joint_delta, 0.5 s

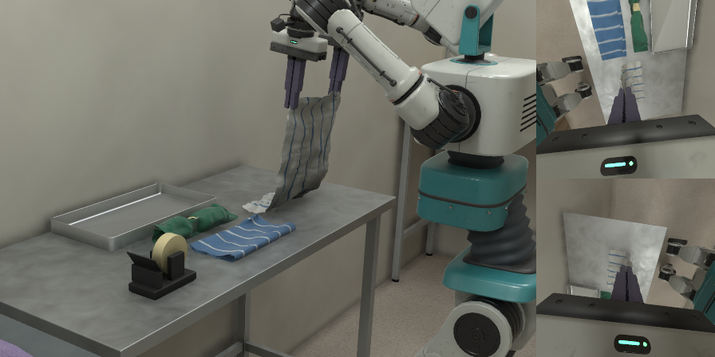R joints 117 32 -88 91 -72 101 152, 474 -136 1114, 12 3 -99, -99 2 -12, 2. L joints 135 20 -114 86 -53 83 145, 477 78 1112, 12 -4 -99, 99 -2 12, 3. Torso joints 334. Base. Camera -444 1627 1446, 51 -81 -28, -84 -54 3

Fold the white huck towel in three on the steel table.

R455544489625522468575503 L480532487624506451566503 B500500500
